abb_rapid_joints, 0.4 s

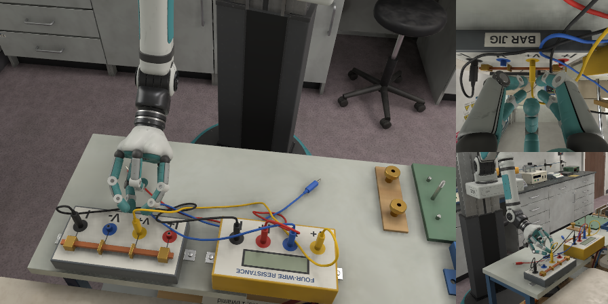R joints 8 56 113 -24 -49 -31, 698 -18 101, 84 18 -51, 28 67 69, 28, tips 0 -26 146, 25 -8 147, 11 15 147, 12 -17 93, -18 -6 147. Torso joints 786. Base. Camera 1047 287 739, -63 -22 -75, -34 94 1
MoveAbsJ [8.4,55.6,113.3,-23.5,-48.8,-31.2], vmax, fine, tool0;
g_MoveTo 28.1;
Set_thumb [0.0,-26.3,146.2];
Set_index [24.6,-8.4,146.7];
Set_middle [11.0,15.1,146.8];
Set_ring [12.1,-17.3,93.4];
Set_little [-17.7,-5.9,146.6];
Set_torso [786.2];
Set_base [0.0,0.0,0.0];

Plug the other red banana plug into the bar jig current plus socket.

MoveAbsJ [9.2,41.4,122.6,-25.2,-32.5,-37.1], vmax, fine, tool0;
g_MoveTo 27.9;
Set_thumb [0.0,-26.4,146.2];
Set_index [24.9,-8.6,146.9];
Set_middle [10.8,15.1,146.8];
Set_ring [12.1,-17.4,93.1];
Set_little [-17.5,-5.9,146.6];
Set_base [-0.2,0.0,0.0];
